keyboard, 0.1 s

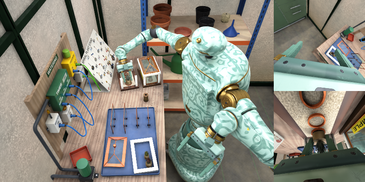R -123 1105 1211, 21 77 -61, 95 0 32, 40. L 164 791 404, -56 77 -30, -58 -11 81, 110. Base. Camera 1154, -4 71 70, 100 5 0

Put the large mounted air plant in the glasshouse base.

R> f3 x4
